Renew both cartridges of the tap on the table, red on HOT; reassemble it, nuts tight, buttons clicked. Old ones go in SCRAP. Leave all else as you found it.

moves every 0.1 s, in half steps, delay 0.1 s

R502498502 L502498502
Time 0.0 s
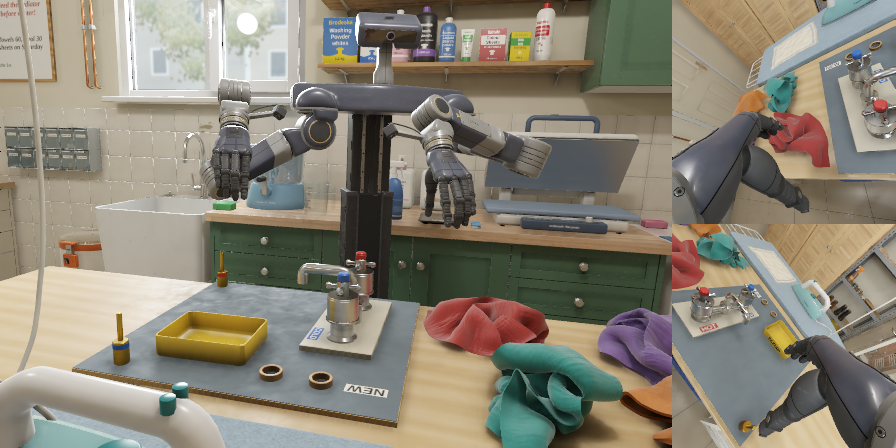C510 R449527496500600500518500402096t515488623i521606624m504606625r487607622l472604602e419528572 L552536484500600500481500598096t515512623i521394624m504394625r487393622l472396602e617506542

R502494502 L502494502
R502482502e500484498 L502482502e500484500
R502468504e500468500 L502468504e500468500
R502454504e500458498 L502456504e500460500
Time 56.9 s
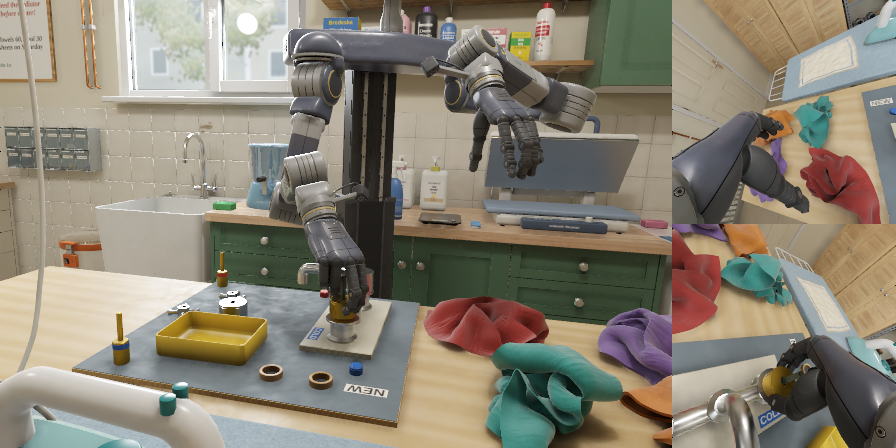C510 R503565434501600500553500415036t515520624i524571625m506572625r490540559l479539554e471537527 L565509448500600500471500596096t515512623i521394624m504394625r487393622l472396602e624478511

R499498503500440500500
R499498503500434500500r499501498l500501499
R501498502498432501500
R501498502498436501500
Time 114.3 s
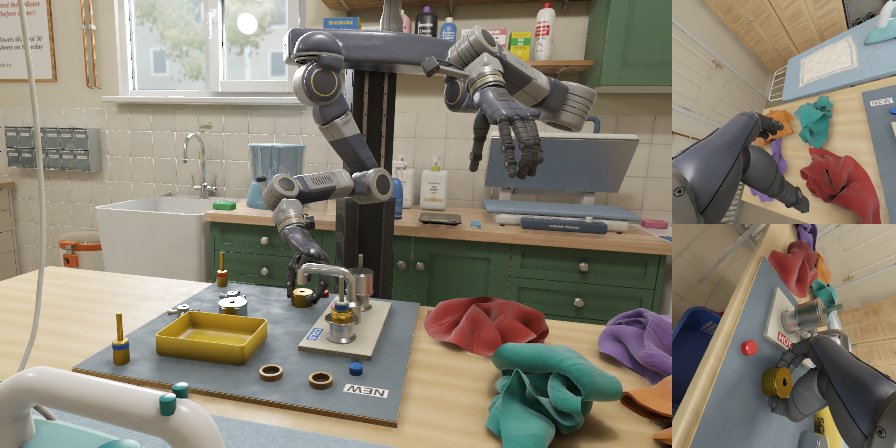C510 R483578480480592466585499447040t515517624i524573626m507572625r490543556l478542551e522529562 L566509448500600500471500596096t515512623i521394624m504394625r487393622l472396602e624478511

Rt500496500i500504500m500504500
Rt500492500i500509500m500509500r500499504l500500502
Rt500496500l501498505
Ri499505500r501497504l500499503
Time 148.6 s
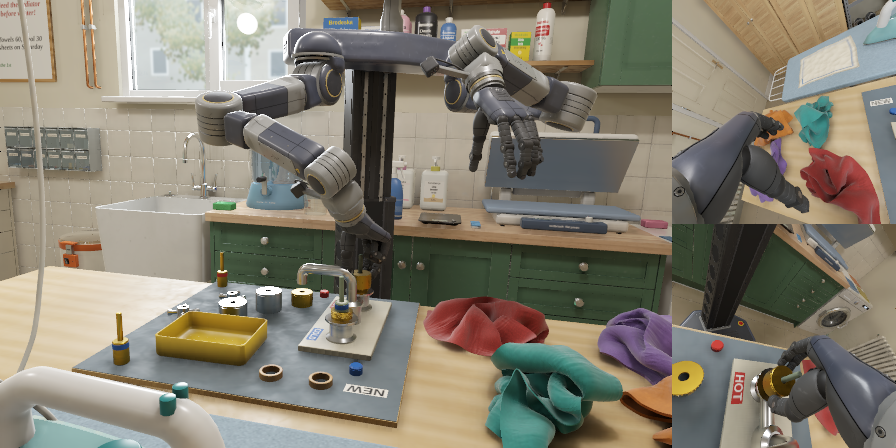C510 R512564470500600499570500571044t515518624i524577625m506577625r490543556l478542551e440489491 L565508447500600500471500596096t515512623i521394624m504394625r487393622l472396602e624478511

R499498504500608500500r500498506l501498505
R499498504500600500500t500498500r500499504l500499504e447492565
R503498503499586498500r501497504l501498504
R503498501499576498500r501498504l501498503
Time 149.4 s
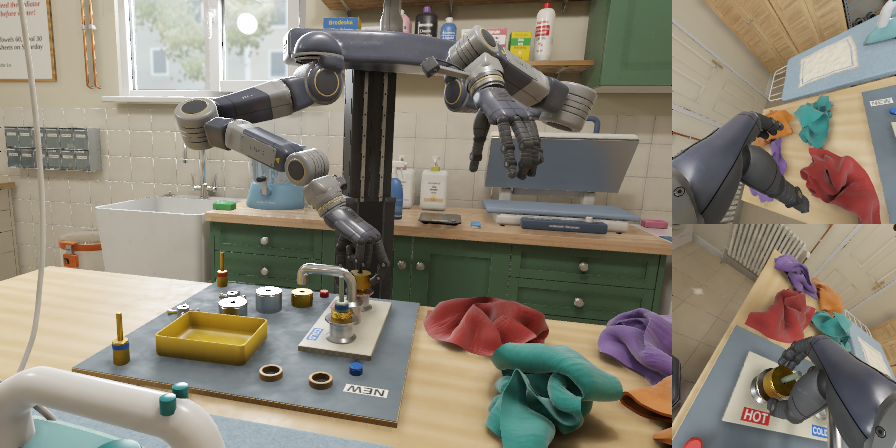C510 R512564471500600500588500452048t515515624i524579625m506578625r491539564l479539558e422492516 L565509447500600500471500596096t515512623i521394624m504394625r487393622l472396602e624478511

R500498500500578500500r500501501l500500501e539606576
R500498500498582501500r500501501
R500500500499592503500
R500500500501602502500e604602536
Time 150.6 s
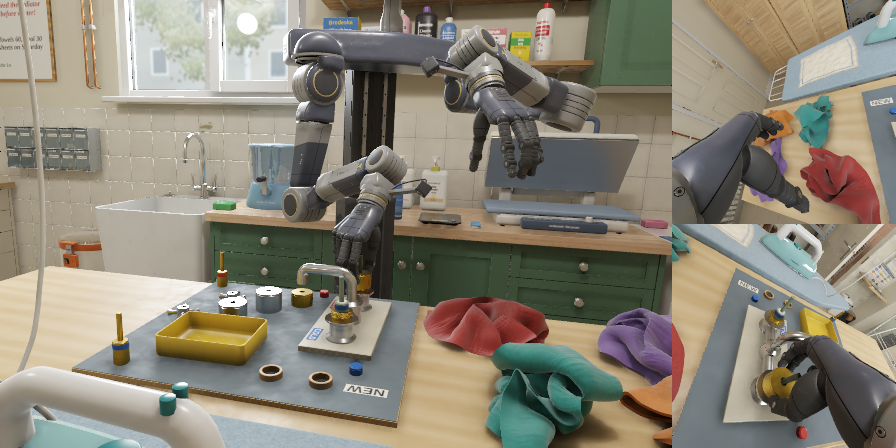C510 R512564470501600499438500421039t514520624i523573625m506574624r490540564l479539558e479541547 L566508448500600500471500596096t515512623i521394624m504394625r487393622l472396602e624478511

R497502503501518502500t502517497i500493499m500493499r500500497l501500498
Rt501515497i499492499m500492499r500500497l500500498
R496500501500498500500i499491499r500500497l500500498
Rr500501497l500500498
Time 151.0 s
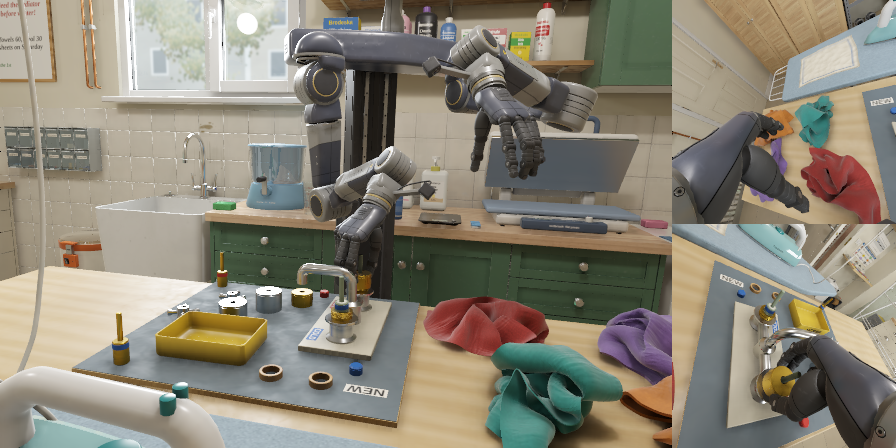C510 R512564470500600500429500429037t515521624i524573625m506573625r490540560l479540555e495540554 L566509448500600500471500596096t515512623i521394624m504394625r487393622l472396602e624478511

R498502501
Rt501516497i499493499r500501498l500501498
R499502503500498500500
hold
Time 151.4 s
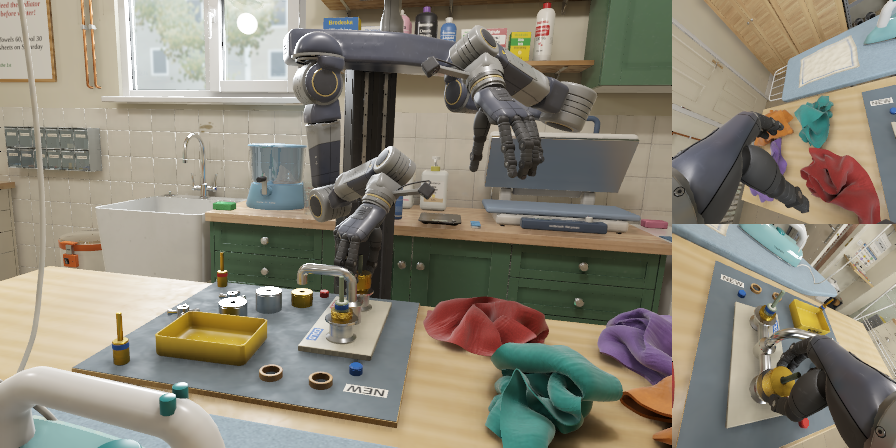C510 R512564470500600500430500429037t515521624i524572625m506573625r490541558l479540552e495540554 L566508448500600500471500596096t515512623i521394624m504394625r487393622l472396602e624478511

Rr500501499l500501499
R499502503500496500500
R498502501500484500500
R500500500499472498500m500494498r499501499
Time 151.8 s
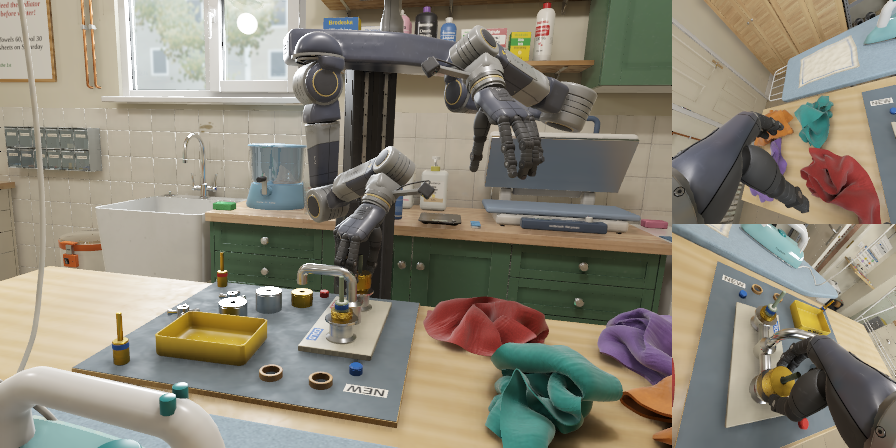C510 R512564470500600500432500427037t515521624i524572625m506573625r490542557l478541551e493540554 L566509448500600500471500596096t515512623i521394624m504394625r487393622l472396602e624478511

R500500500499466498500e361494425
R498502501500464500500
R497502503500466500500e420480467
R498500501500458500500
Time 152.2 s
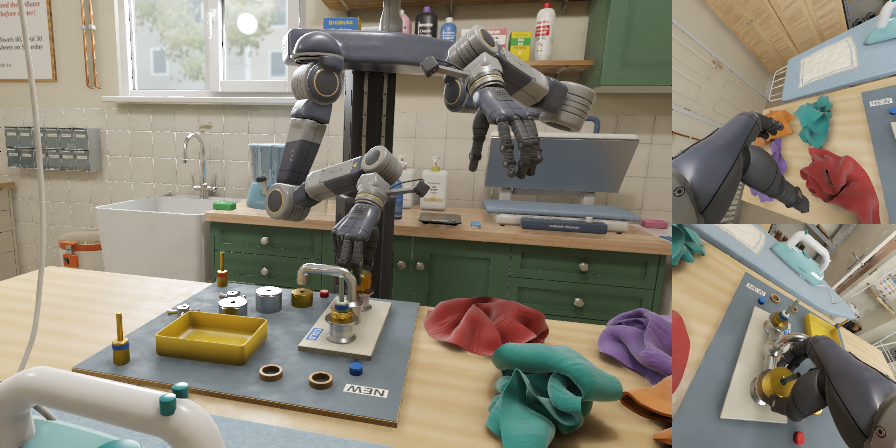C510 R512564470500600499452499412037t515520624i524572625m506572624r490543556l478542551e469539542 L565508448500600500471500596096t515512623i521394624m504394625r487393622l472396602e624478511

R500500500501432502500
R499502503501410502500
R497502503502402499500
R499502503502400499500
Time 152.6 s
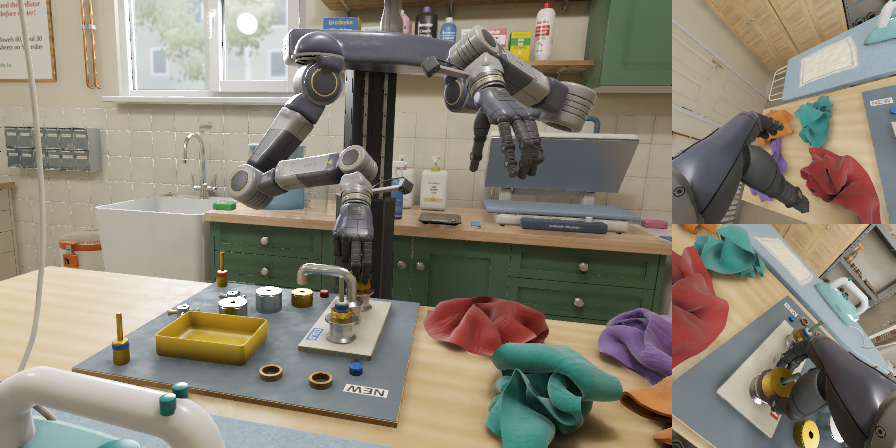C510 R512564470500600499503499400037t515520624i524572625m506572624r490543556l478542551e447529535 L566508448500600500471500596096t515512623i521394624m504394625r487393622l472396602e624478511

R499502504500400500500e404392461
R499502504500404500500
R499502504502416499500
R499502504501428497500
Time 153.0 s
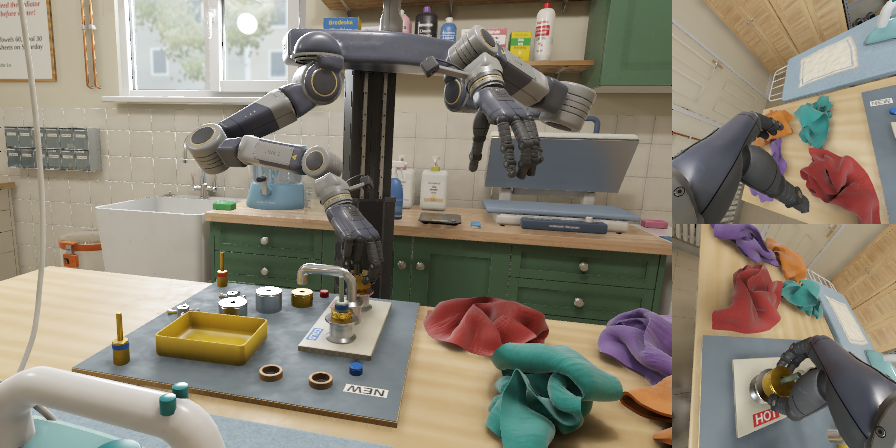C510 R512564470499600500568500427037t516521624i524572625m506573624r490543556l478542551e426506526 L565508448500600500471500596096t515512623i521394624m504394625r487393622l472396602e624478511

R499502503499434498500e493376412
R499502503500440500500e508414432
R498502501500446500500e514460458
R498502501500448500500t499516497i498492498e510510486
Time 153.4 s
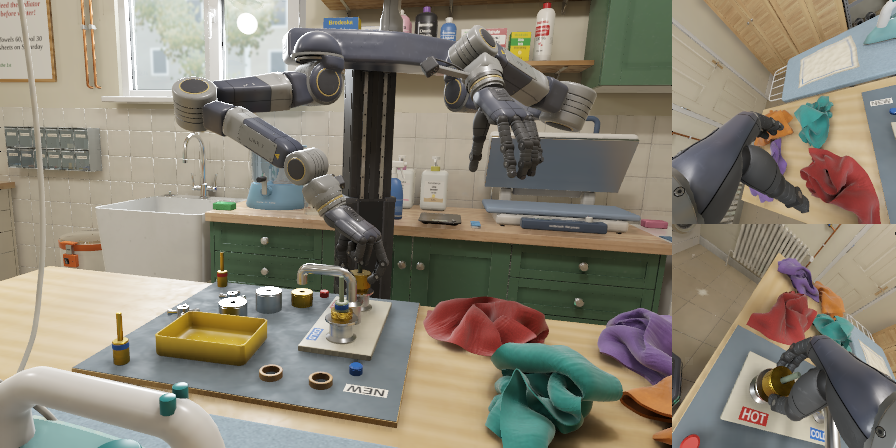C510 R512564470500600500592500462037t516521624i524572625m506573624r490543556l478542551e422482508 L565509447500600500471500596096t515512623i521394624m504394625r487393622l472396602e624478511

R500502500500436500500e516560503
R501502502500416500500e530566488
R501500502500404500500
R501500502500400500500
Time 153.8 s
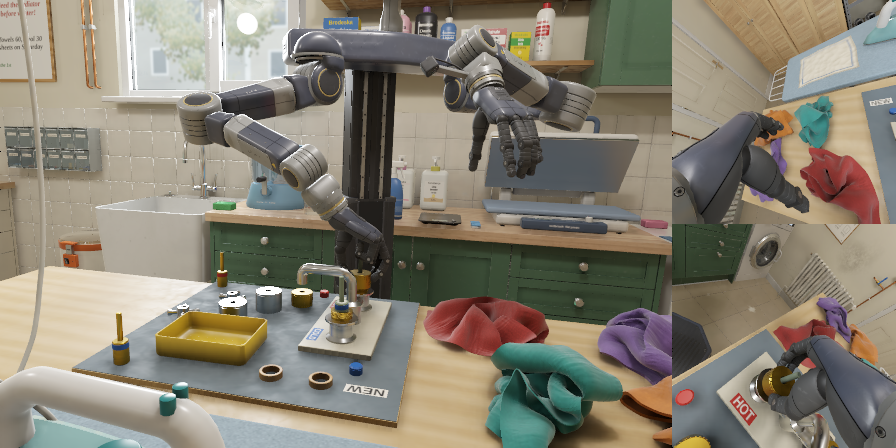C510 R512564470500600499598500519037t515521624i523573625m506573624r490543556l478542551e426489506 L565508448500600500471500596096t515512623i521394624m504394625r487393622l472396602e624478511

R501500502500400500500e566494422
R501500502500400500500
R501500502500424500500t499508498i500496499m500497499
R501500502500464500500t501500500i500499500m500499500
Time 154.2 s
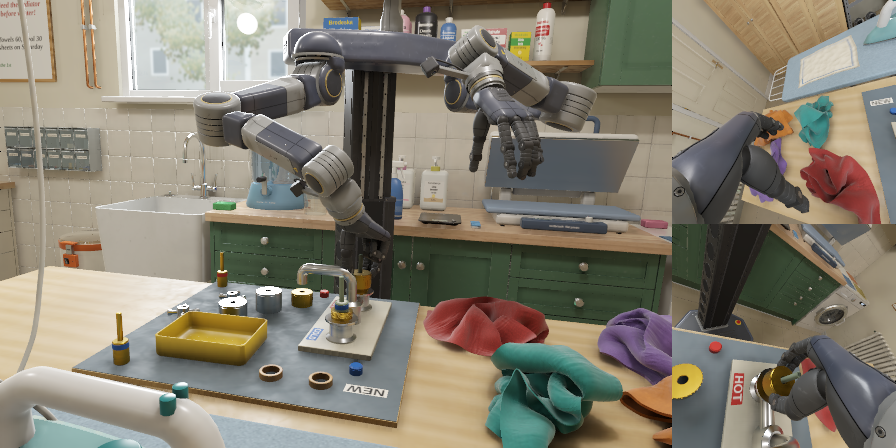C510 R512564470500600499567500575037t515522624i523573625m506573624r490543556l478542551e439490492 L565509447500600500471500596096t515512623i521394624m504394625r487393622l472396602e624478511

R501500504500494500500t500498500i500501500m500501500
R501500504501508502500t500497500i500503500m500503500
R501500502501534502500t500497500i500504500m500504500e478500517
R501500502500574500500t500497500
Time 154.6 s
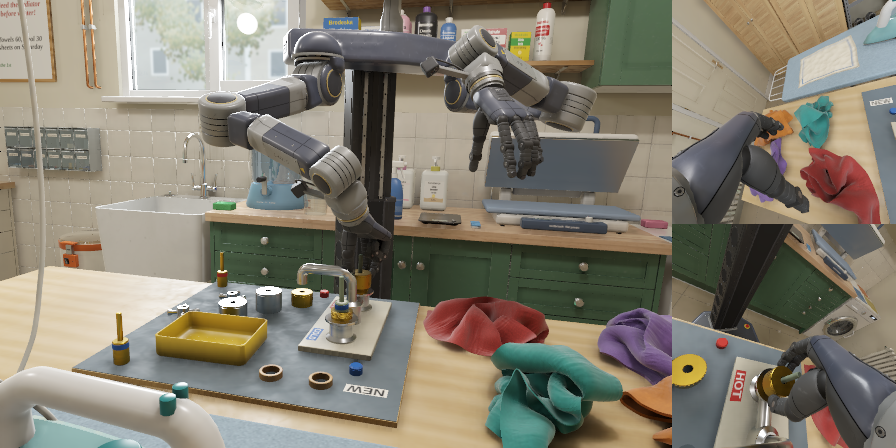C510 R512564470500600500560500580042t515518624i524576625m506576625r490543556l478542551e442490489 L565509448500600500471500596096t515512623i521394624m504394625r487393622l472396602e624478511

R499498503500600500500t500497500r500500503l500499501e431508572
R499498504499608498500r500499504l501498505
R499498504499600498500i500501500r500498507l500499504e447490565
R501498504500586500500
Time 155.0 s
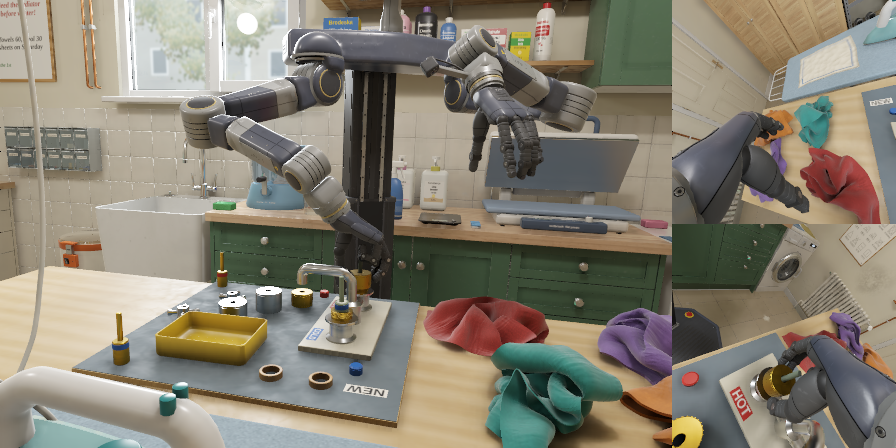C510 R512564470500600500598500520047t515515624i524578625m506578625r490542559l478540554e429491503 L565508448500600500471500596096t515512623i521394624m504394625r487393622l472396602e624478511

R503498501500576500500r500501503l500500502
R503498503500572500500r500500502e484516543
R503498503500570500500m501501500r500500502l501500502e492554559
R503498503499570498500r500499502
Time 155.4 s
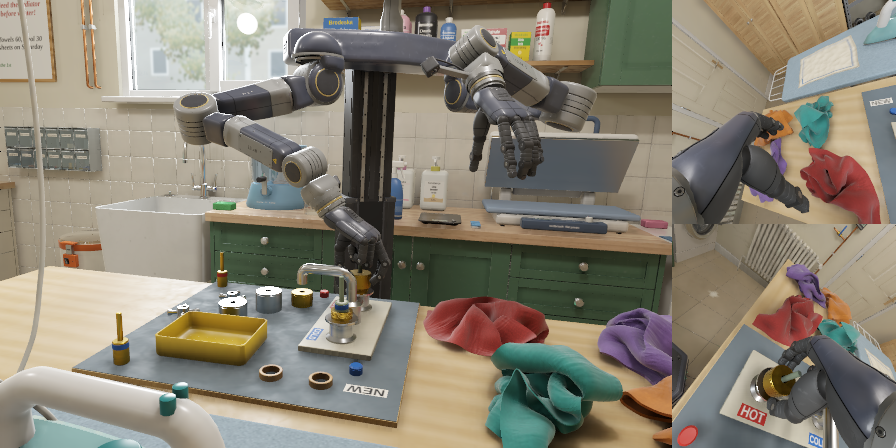C510 R512564470500600500593500463048t515515624i524579625m506578625r490541564l478540557e422489513 L566509447500600500471500596096t515512623i521394624m504394625r487393622l472396602e624478511

R501500502500574500500l500500502e520592569
R500500500501578502500l500500501
R500498500499584503500
R500498500499594503500l501499501
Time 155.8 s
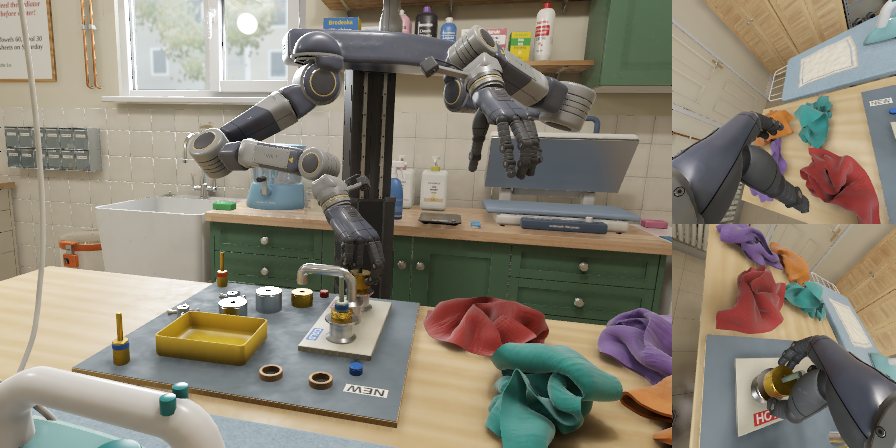C510 R512564471501600501559500419048t515515624i524579625m507579625r490540566l478540559e426509529 L565508448500600500471500596096t515512623i521394624m504394625r487393622l472396602e624478511

R500500500499602503500e604598538
R500500500501606502500
R500500500501604502500t500502500i500499500m500499500
R501502502501590502500t500510500i500490500m500491500
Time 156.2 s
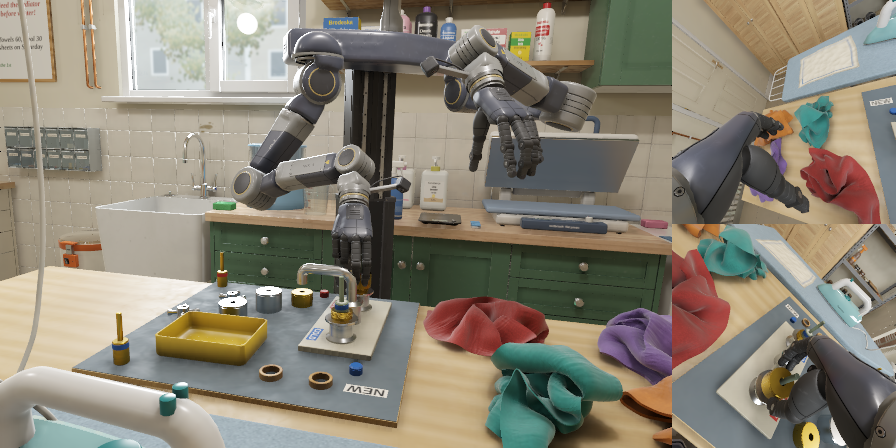C510 R512563470501600500486500401048t515515624i524579625m507579625r490540566l479539559e448531539 L565508448500600500471500596096t515512623i521394624m504394625r487393622l472396602e624478511

R500502506501570502500t500503500i500499500m500499500
R498504507501558502500t501508499i499499500m499499500r500500498l500500499
R498506507501552504500t501513497i499498499m499499499r500500497l501500497e657510563
R498504507501536504500t501516497i499495499m500495499r500500497
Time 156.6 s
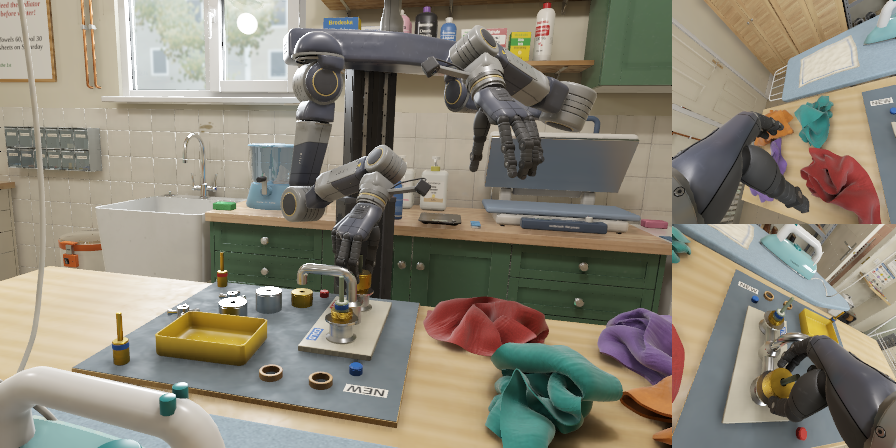C510 R512563470501600499438500422042t515519624i523575625m506576625r490540565l479539559e478540547 L566509448500600500471500596096t515512623i521394624m504394625r487393622l472396602e624478511

R498500501501514502500t502517497i500492499m500493499r500500497l501501497
Ri500491499m500493499r500500497
R496500501500496500500l500500498e483502493
R498500501498476501500i499493499r500500497l500500498
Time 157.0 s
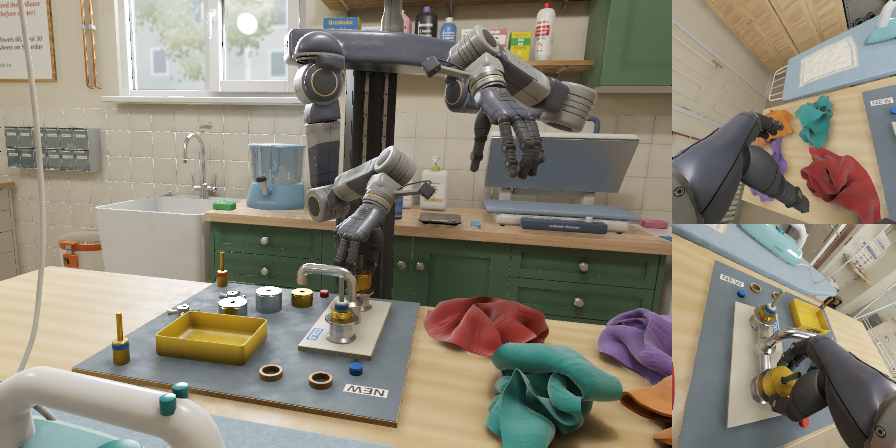C510 R512564470500600500430500429037t514521624i524573625m506573625r490540561l479540555e494540553 L566508448500600500471500596096t515512623i521394624m504394625r487393622l472396602e624478511

R497500499498450501500l500500498e362498449
R497498499500434500500
R496500501500418500500t501517497r500501498l500501498e339458448
R498500501500404500500
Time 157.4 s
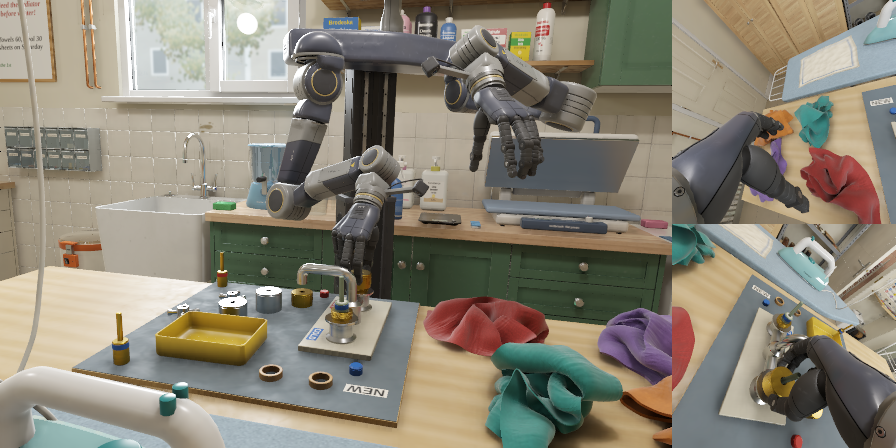C510 R512563470500600499454499411037t516520624i524572625m506573625r490540559l479540553e469539544 L566508448500600500471500596096t515512623i521394624m504394625r487393622l472396602e624478511

R497502503502398499500
R497502503502396499500t500518496i499495499m500496499r500501499l500501499e377414476
R499502504500396500500
R499502504500398500500
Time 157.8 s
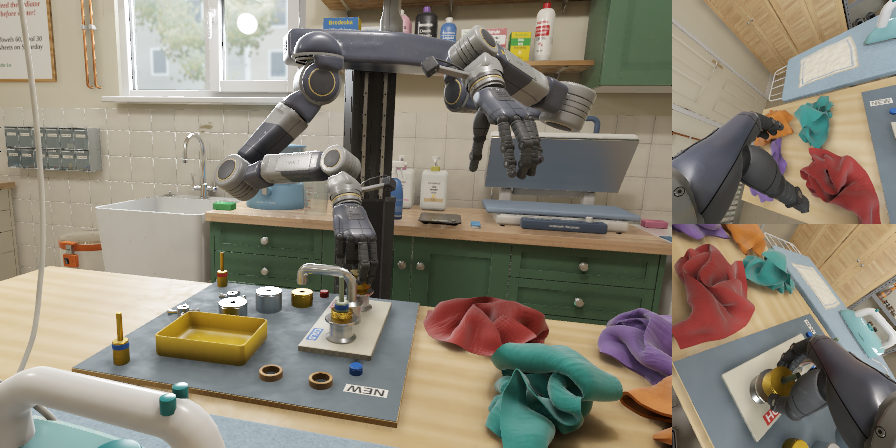C510 R512564470500600500535500406037t516521624i524572625m506573625r490541557l478541551e439524537 L565508448500600500471500596096t515512623i521394624m504394625r487393622l472396602e624478511

R499502503500408500500r499501499
R499500503499422498500
R499500503501432497500e478384412
R500498500500448500500
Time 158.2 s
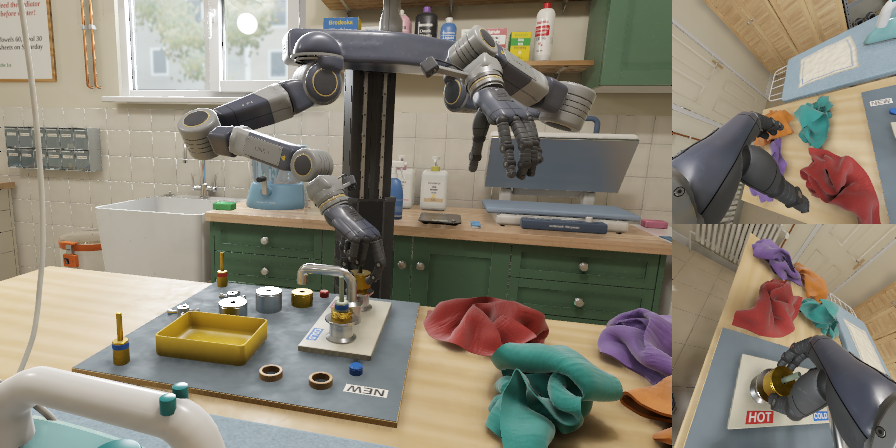C510 R512564471500600500585500447037t516522624i523573625m506574625r490542556l478542551e422498520 L565509447500600500471500596096t515512623i521394624m504394625r487393622l472396602e624478511

R500496500500474500500
R500494500500492500500t499516497i499493499m501494498r500501500
R501492502
hold
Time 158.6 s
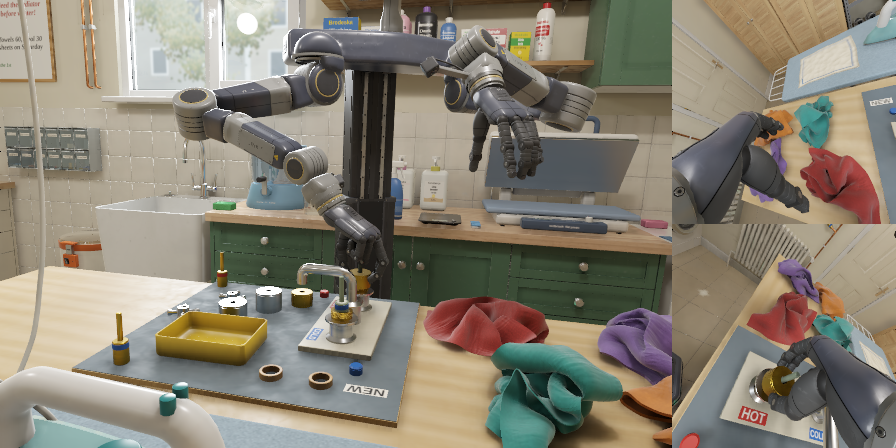C510 R512563470500600500593500462037t516522624i524573625m506574625r490543556l478542551e422487512 L565509448500600500471500596096t515512623i521394624m504394625r487393622l472396602e624478511

R501496502
hold
hold
Re501508504
Re503538522
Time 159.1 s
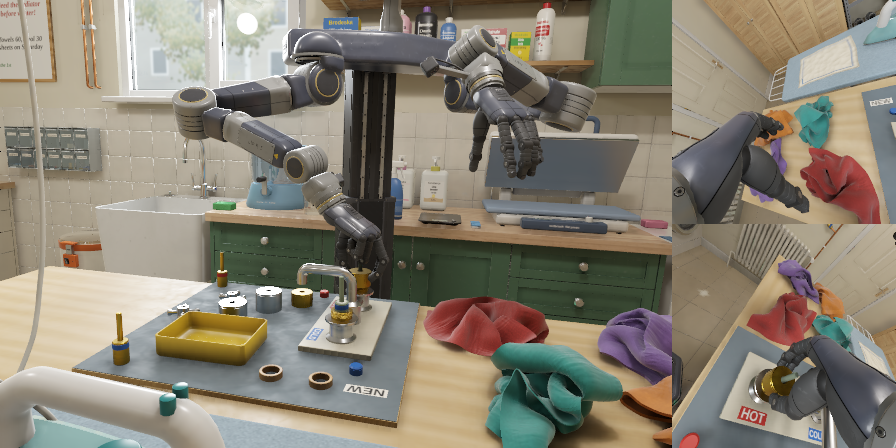C510 R512563470500600500593500462037t515522624i524574625m507574625r490543556l478542551e422486512 L565508448500600500471500596096t515512623i521394624m504394625r487393622l472396602e624478511

Re506564540
Re512572544
Re518570545
Re526570542
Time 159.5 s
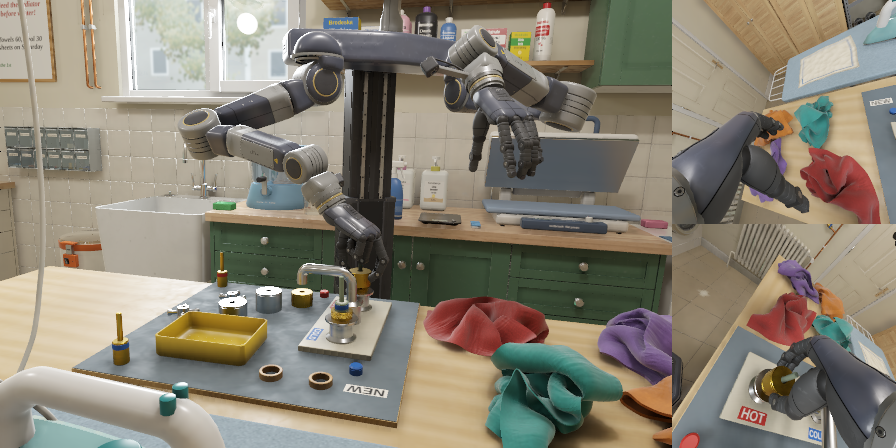C510 R512563470500600500593500462037t515522624i524574625m507575625r490543556l478542551e423498520 L565509448500600500471500596096t515512623i521394624m504394625r487393622l472396602e624478511

Re532568540
Re538566540
Re544564539
Re549562535
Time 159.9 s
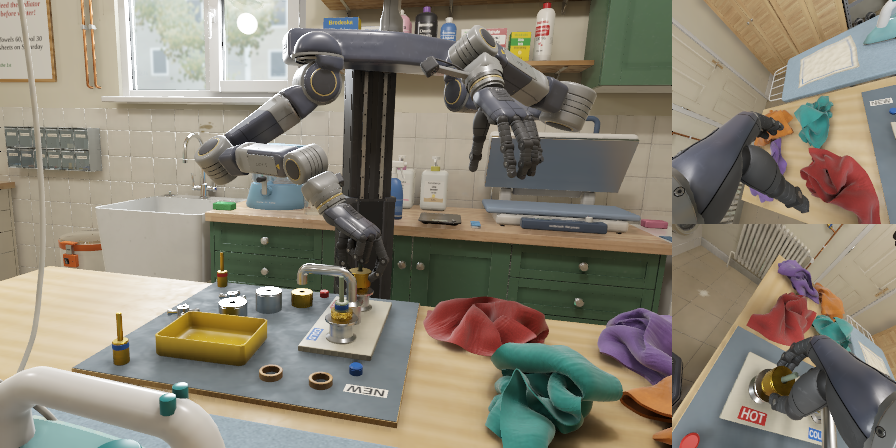C510 R512562470500600500593500462037t515522624i524574625m507575625r490543556l478542551e429513530 L565508448500600500471500596096t515512623i521394624m504394625r487393622l472396602e624478511

Re545550528
hold
hold
R501492502
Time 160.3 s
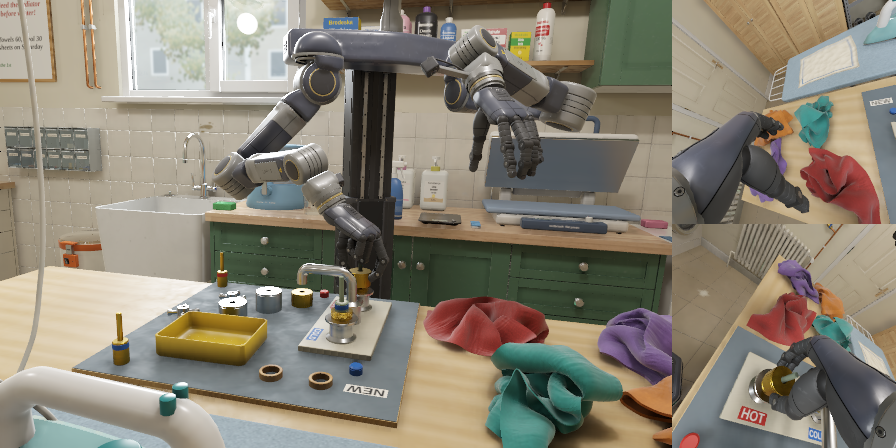C510 R512562470500600500593500462037t515522624i524574625m507575625r490543556l478542551e438523536 L566508448500600500471500596096t515512623i521394624m504394625r487393622l472396602e624478511

R501482502
R501468502
R501456502
R501450504
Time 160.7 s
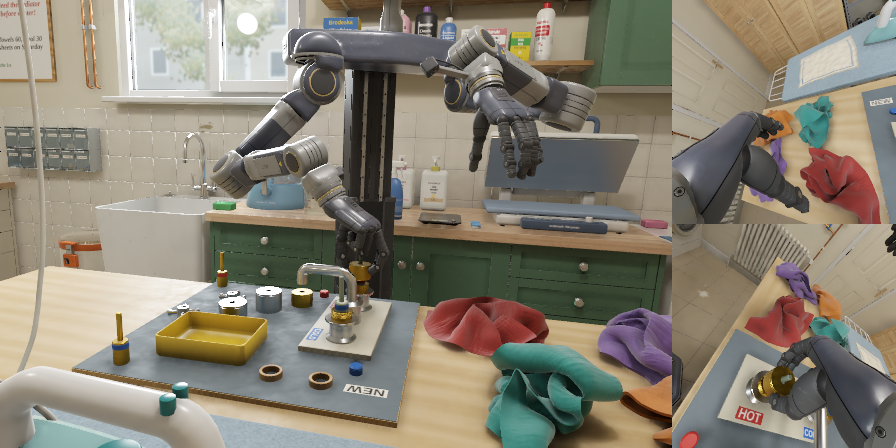C510 R512558470500600500593500462037t515522624i524574625m507575625r490543556l478542551e437522535 L565509448500600500471500596096t515512623i521394624m504394625r487393622l472396602e624478511

R503448503
R503454501
R501462502
R501476504
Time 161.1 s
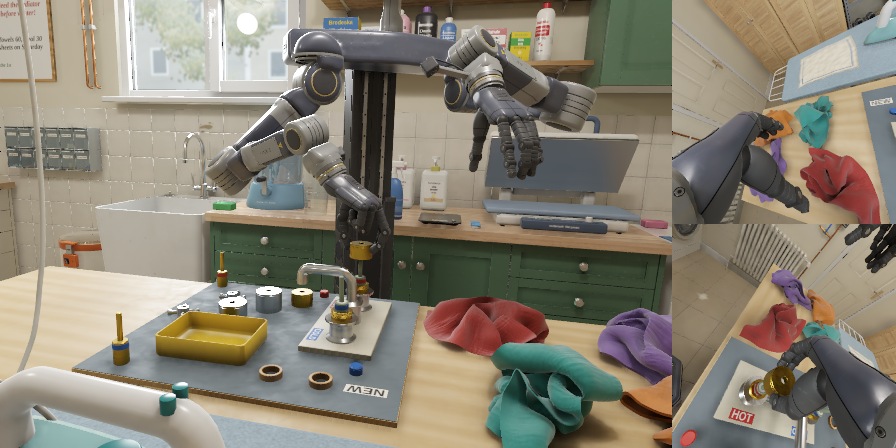C510 R512548470500600500593500462037t514522624i524574625m507575625r490543556l478542551e435519530 L565509447500600500471500596096t515512623i521394624m504394625r487393622l472396602e624478511

Rt502515497m499492498
hold
hold
hold
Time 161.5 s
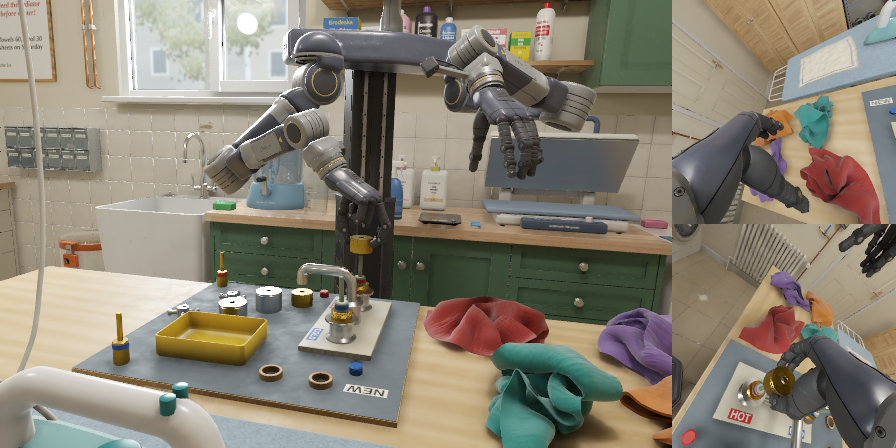C510 R512546470500600500593500462037t515522624i524574625m506574625r490543556l478542551e435518529 L565509448500600500471500596096t515512623i521394624m504394625r487393622l472396602e624478511

hold
hold
R501500504
hold
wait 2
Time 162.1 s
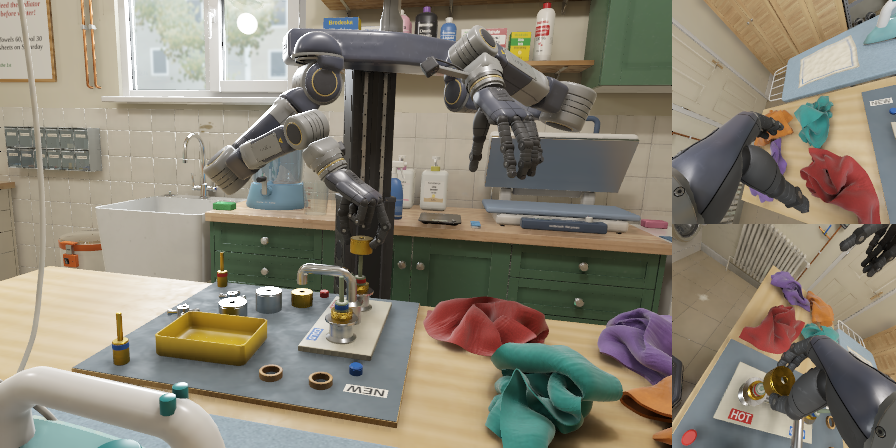C510 R512546470500600500593500462037t515522624i524574625m506574625r490543556l478542551e435518529 L565509448500600500471500596096t515512623i521394624m504394625r487393622l472396602e624478511

R498472501500502500500
R491446497
R472430484500504500500
R449430472500506500500
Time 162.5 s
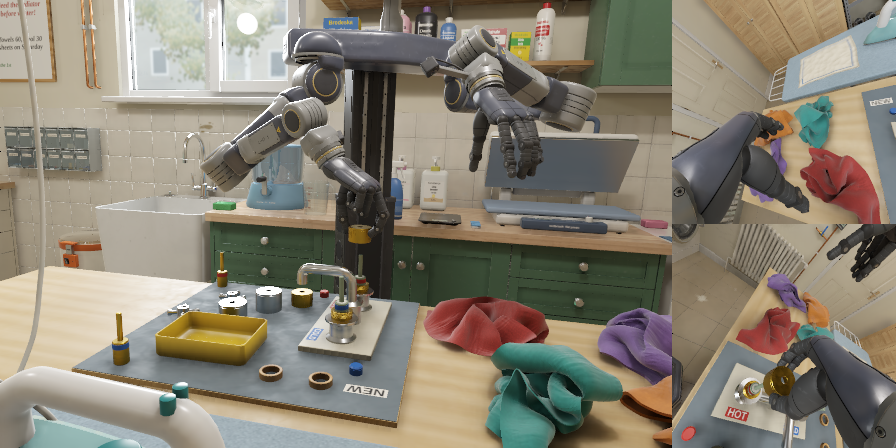C510 R510539469500600500592500461037t515522624i524574625m506574625r490543556l478542551e434517527 L565509448500600500471500596096t515512623i521394624m504394625r487393622l472396602e624478511

R432450463500506500500
R421478456500506500500e477476507
R418510455500506500500e486488515
R423536455500508500500e496504520
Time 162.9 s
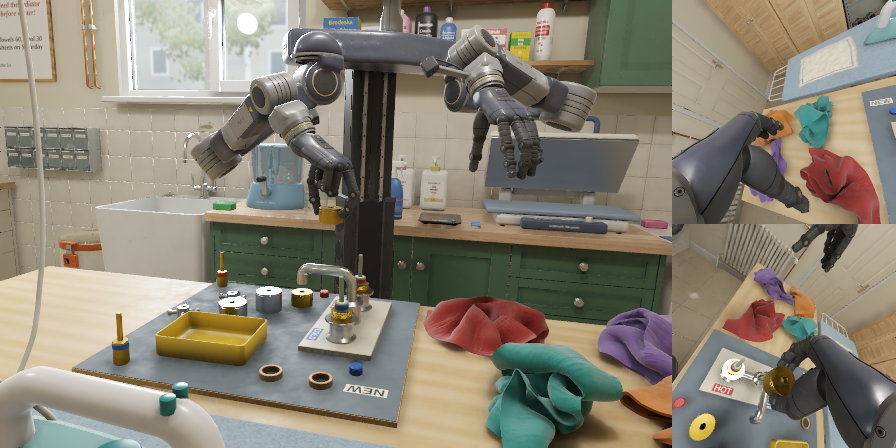C510 R495530460500600500590500457037t515522624i524574625m505574625r490543556l478542551e429510525 L565508448500600500471500596096t515512623i521394624m504394625r487393622l472396602e624478511

R433560462500508500500e505516522
R446576469498506501500e510520520
R459586475498506501500
R467590483499506503500
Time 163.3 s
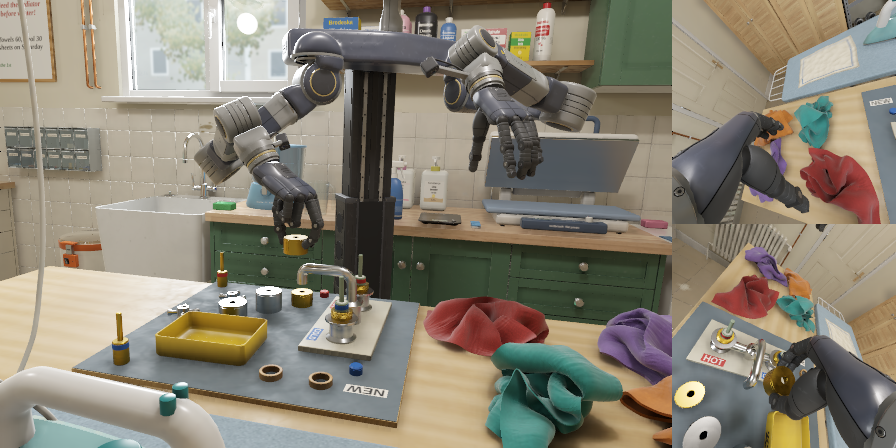C510 R481545451501600500588499452037t515522624i524574625m505574625r490543556l478542551e429513530 L565509447500600500471500596096t515512623i521394624m504394625r487393622l472396602e624478511

R477594488499506503500
R485596492498506501500e525528513
R491590499500506500500e522524510
R496578501500506500500e521522508
